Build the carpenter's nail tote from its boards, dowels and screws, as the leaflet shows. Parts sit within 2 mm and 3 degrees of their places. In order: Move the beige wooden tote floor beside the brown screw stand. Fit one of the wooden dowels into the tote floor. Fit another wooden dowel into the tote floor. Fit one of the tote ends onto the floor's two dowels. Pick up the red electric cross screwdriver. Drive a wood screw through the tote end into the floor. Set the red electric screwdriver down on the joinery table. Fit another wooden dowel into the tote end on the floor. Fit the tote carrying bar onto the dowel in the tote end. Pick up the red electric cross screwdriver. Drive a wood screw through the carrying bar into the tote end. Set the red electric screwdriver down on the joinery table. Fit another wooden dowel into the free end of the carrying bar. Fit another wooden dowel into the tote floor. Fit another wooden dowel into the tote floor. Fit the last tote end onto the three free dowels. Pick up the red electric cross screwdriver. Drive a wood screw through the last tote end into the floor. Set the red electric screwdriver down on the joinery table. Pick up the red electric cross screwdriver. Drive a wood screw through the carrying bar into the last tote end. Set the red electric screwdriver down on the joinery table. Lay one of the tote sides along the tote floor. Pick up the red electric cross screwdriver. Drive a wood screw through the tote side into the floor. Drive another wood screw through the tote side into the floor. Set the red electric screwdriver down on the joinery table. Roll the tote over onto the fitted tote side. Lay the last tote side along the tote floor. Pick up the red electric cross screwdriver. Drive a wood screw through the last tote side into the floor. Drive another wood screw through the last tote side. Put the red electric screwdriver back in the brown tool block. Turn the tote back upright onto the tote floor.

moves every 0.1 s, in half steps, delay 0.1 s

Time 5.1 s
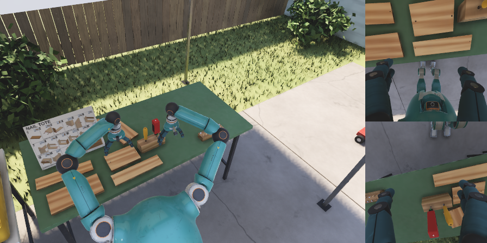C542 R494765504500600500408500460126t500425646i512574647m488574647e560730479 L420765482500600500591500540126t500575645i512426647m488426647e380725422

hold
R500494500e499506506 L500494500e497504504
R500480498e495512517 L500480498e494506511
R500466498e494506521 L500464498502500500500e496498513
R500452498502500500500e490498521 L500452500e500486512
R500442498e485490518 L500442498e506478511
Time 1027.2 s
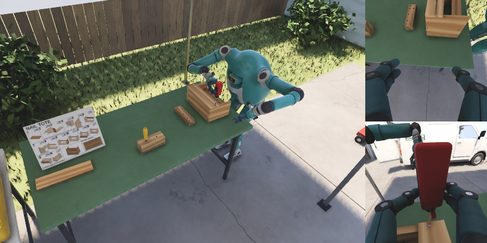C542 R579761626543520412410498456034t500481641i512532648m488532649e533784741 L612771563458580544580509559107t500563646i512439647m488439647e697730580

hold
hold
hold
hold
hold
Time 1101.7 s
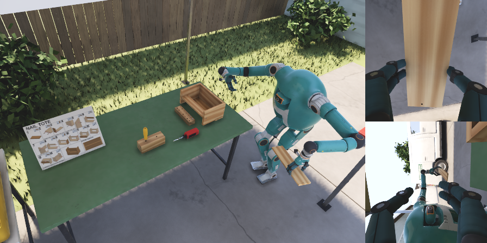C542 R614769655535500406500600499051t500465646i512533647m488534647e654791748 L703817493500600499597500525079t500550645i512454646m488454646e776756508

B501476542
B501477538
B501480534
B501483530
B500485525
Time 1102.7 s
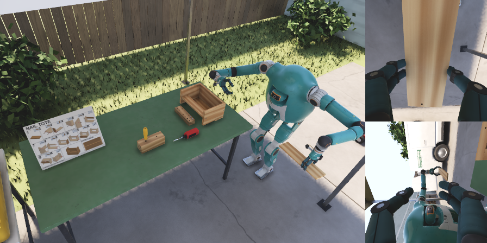C542 R606769646553500415500600499051t500465646i512533647m488534647e628791744 L726817504500600499590500544079t500550645i512454646m488454646e795756534

B501498500
B502495499
B503492500
B504488500
B506485500
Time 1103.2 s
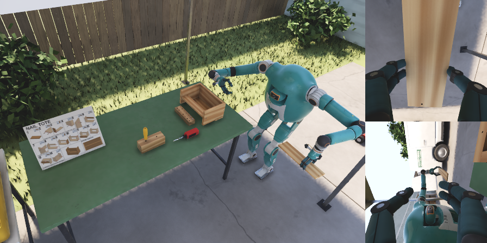C542 R604769648553500415500600500051t500465646i512533647m488534647e625791746 L724818506500600499590500544079t500550645i512454646m488454646e792756536

B508481500
B509478500
B510475500
B511473500
B512470500
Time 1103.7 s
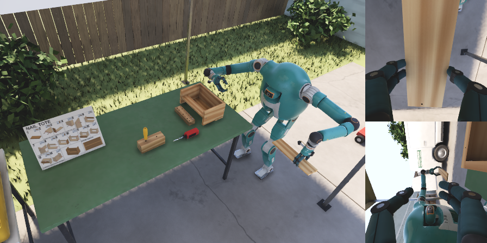C542 R593769655553500415500600500051t500465646i512533647m488534647e615791754 L713817514500600499590500544079t500550645i512454646m488454646e781756543

B512468500
B513466500
B514465500
B515463499
B515462499
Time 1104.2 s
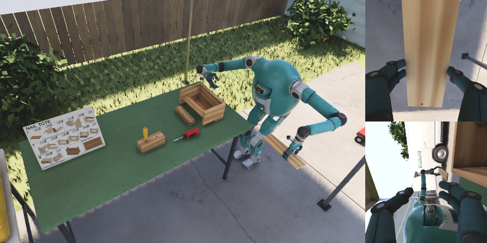C542 R577769667553500415500600500051t500465646i512533647m488534647e598791766 L696817525500600499590500544079t500550645i512454646m488454646e765756555

B516461500
B516461500
B516461500
B515461500
B515462500
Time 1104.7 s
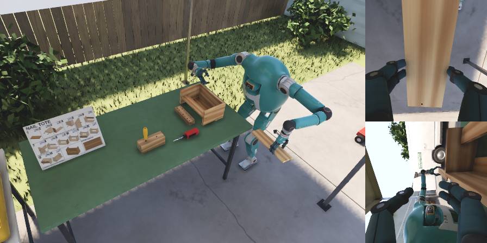C542 R558769680553500415500600500051t500465646i512533647m488534647e580791779 L678818539500600499590500544079t500550645i512454646m488454646e746756568

B515463499
B514464499
B513466500
B513468500
B512470500
